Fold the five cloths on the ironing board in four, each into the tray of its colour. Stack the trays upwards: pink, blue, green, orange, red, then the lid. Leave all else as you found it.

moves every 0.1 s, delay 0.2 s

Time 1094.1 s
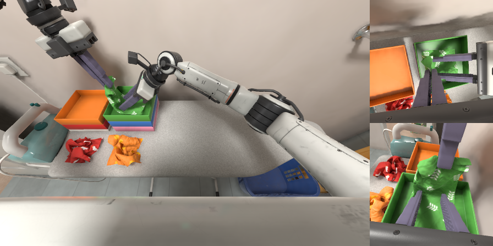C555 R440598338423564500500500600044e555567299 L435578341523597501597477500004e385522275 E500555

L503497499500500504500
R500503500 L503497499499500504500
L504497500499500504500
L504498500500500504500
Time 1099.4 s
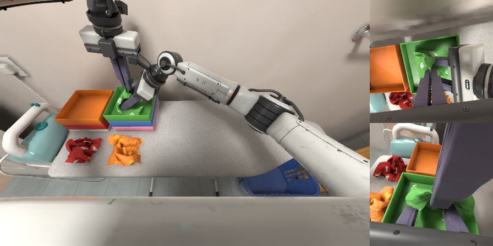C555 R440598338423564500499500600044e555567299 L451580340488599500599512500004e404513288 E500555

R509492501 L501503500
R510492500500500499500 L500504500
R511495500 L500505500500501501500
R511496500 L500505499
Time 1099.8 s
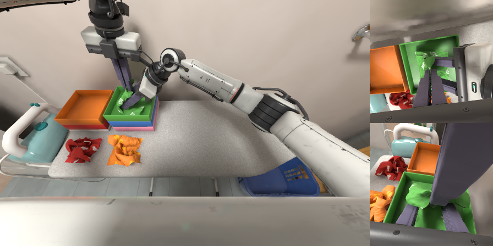C555 R444596338424564500500500600044e558566300 L451581340487599500599513499004e405513289 E500555

R512496500 L502506499499502501500
R513497500 L502507499500502501500
R514498500 L502507499500502501500
R515497500 L501507499500501501500
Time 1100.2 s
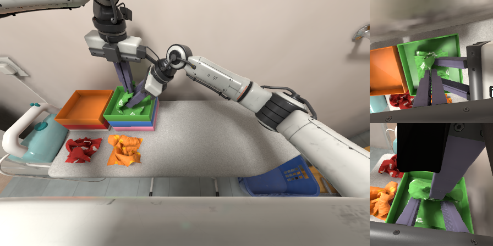C555 R450594338424565500500500600044e563565300 L452584340485599500599515496004e405514289 E500555

R515497500 L502508499500501501500
R514497500 L502509499500501501500
R514497500 L502509499500501502500
R514497500 L502509499500501502500
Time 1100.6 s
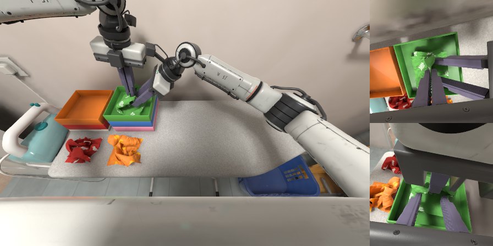C555 R456593339424565500500500600044e569566300 L452587339484599500599516495004e406515290 E500555

R515497500 L502508499500501502500
R514496500 L502508500
R513496500 L501507500501501501500
R513495500 L500507500
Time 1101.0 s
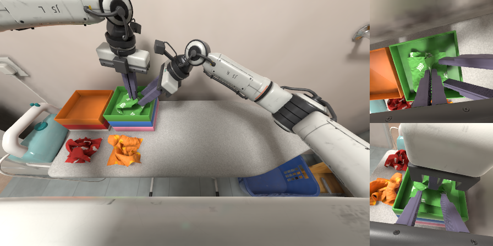C555 R463591339424565500500500600044e575566299 L453591339482598501598518494004e407517291 E500555

R513495499 L501506499
R513495500 L501505499
R512494500 L501505500500501500500
R511494500 L500505500
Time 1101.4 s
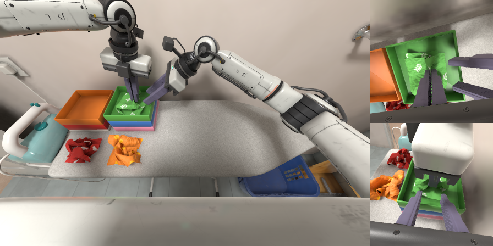C555 R468589338424565500500500600044e579565298 L454593339481598501598519493004e407518292 E500555

R511494500 L500504500
R510494500 L500503500
R509494500 L501503500
R508495500 L500502500500501500500
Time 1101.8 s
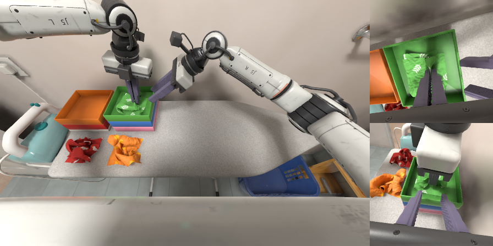C555 R473586338424565500500500600044e583564298 L454595339481598502598519493004e407519292 E500555

R505497500 L500501500
hold
hold
R500500500
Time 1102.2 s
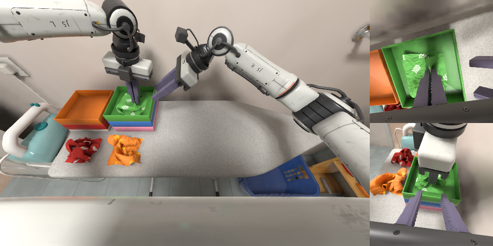C555 R475585338424565500500500600044e585564297 L454596339482598502598519492004e407519292 E500555

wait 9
L502500499500500501510
L504501499500500501515
L506501500
L506500500499500500526
L506499499
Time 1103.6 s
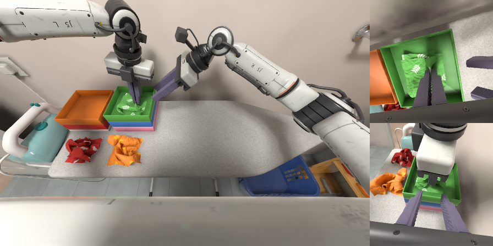C555 R475585338424565500500500600044e585564297 L456596339481598502598519492021e409519293 E500555

L506499499
L505499500
L503498500500500499504
L502496500500500498500
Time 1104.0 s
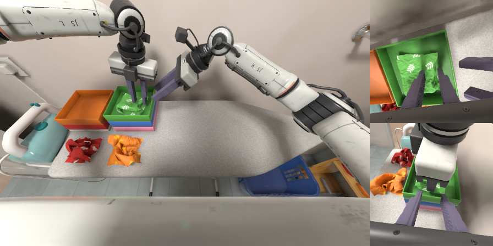C555 R475585338424565500500500600044e585564297 L458595338481598501598519492034e411519294 E500555

L501494500500500498500
L501493500500500498500e498494497
L501492500500500498503
L501492500500500498500
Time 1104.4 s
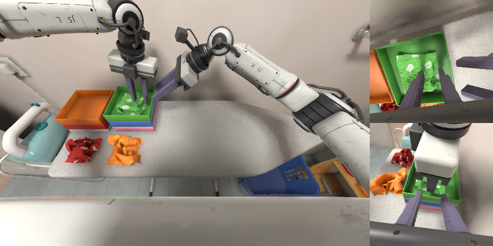C555 R475585338424565500500500600044e585564297 L459593338484599501598516492034e410517293 E500555

L501493499
hold
hold
hold
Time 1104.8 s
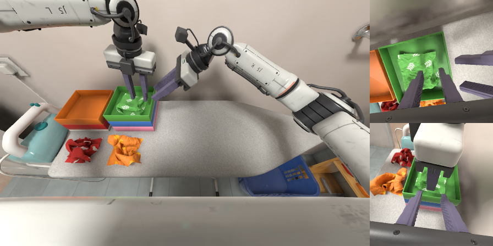C555 R475585338424565500500500600044e585564297 L459590338486599501599514492037e409516292 E500555

R503498500 L496498499500500498503
R506496500500500501500 L492496498500499497508
R507495500500500502500 L490495497500498497500
R507495500500500502500 L490497496500499496504
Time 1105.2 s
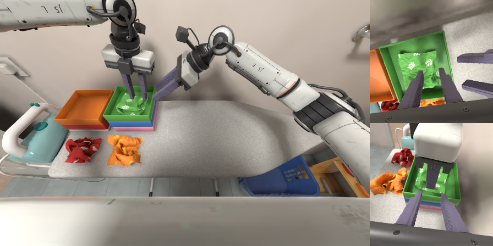C555 R476584338423564500500500600044e586564297 L457590338488599501599512492045e406516291 E500555

R509495501500500502500 L489498495500499496500
R509495500 L489499495500498496500
R509495500500500502500 L490501494499498496500
R509495500500500502500 L491504493499499496500
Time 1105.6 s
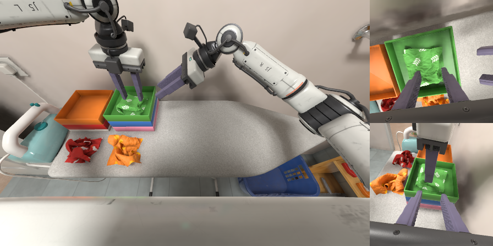C555 R480582339422562500500500600044e589564296 L453589336494600501600506495049e400517287 E500555

R509496500500500502500 L491507492500499497500
R508496500500500502500 L493510492500499497500
R508496500500500502500 L496512494
R508496500500500502500 L498512495499499499500
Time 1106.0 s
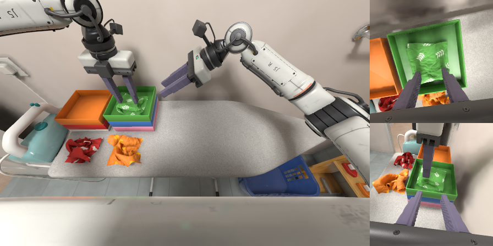C555 R484580339419559500500500600044e593565294 L449592332500600500600500496049e393520283 E500555

R508497500500500502500 L500512495
R506498500 L500512496
R505497500 L500511497
R505497500 L500510497
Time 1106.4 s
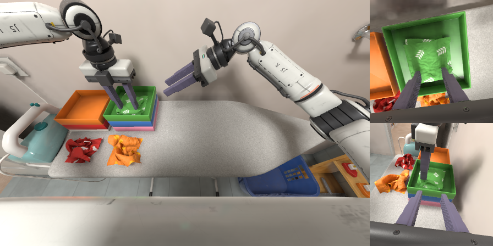C555 R487579339418558500500500600044e595565293 L448597330500600500600500497049e392522282 E500555

L500506498
hold
hold
hold
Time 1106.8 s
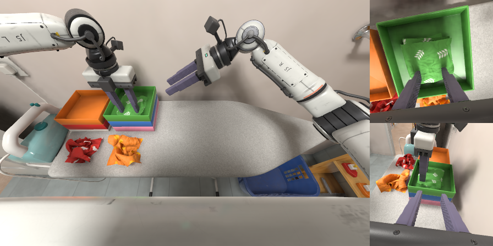C555 R488578339418558500500500600044e596565292 L449599329500600499600500497049e391523282 E500555

L500501500
L500502500
L500503500
L500503500
L500503500
hold
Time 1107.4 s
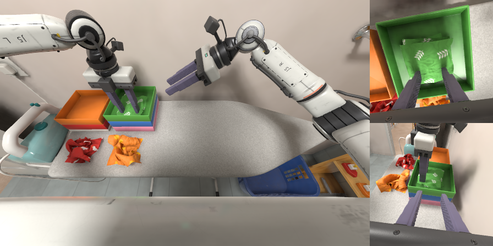C555 R488578339418558500500500600044e596565292 L449600330500600500600500497049e391524282 E500555

L500503500
hold
L499503500500500500503
L499503500500500500503
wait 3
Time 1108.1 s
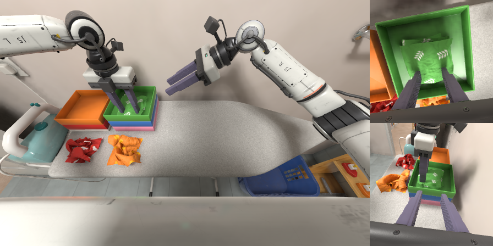C555 R488578339418558500500500600044e596565292 L449600330501600500600499497051e391524282 E500555

L500503500500500500497
hold
hold
L499491501500500501500
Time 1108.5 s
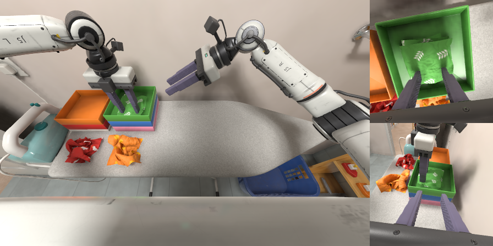C555 R488578339418558500500500600044e596565292 L449600330501600500600499497049e391524282 E500555

L499481503
L500478505500500501500
L500479507500500501503
L500480510
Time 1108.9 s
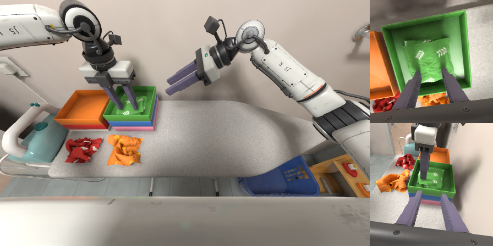C555 R488578339418558500500500600044e596565292 L448594331500600500600500497048e392522282 E500555

L500482512
L500490508
hold
L500500500
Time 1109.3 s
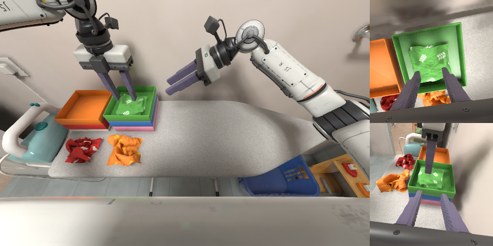C555 R488578339418558500500500600044e596565292 L448587335499600500600501497051e394519283 E500555

hold
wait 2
L497498500500495500497
L494497500500489500496
L492496499500486500500
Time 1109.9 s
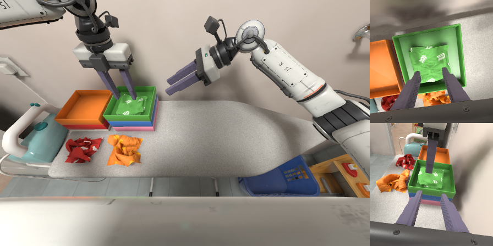C555 R488578339418558500500500600044e596565292 L448587335499600500600501498051e394519283 E500555

L491496499500486500500
L491496498500485500500e494496493
L490497498500483500496e494496493
L489497498500483500500e494497493
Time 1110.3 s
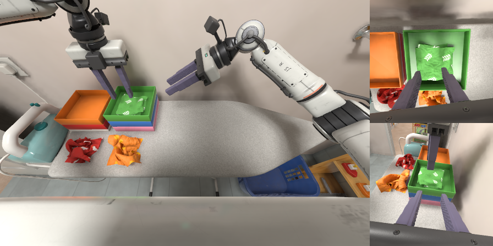C555 R488578339418558500500500600044e596565292 L445585334499600500598501518047e392518281 E500555

L488497497500483500500
L488498497500482500500
L488499497500482499495
L487499496500482499500
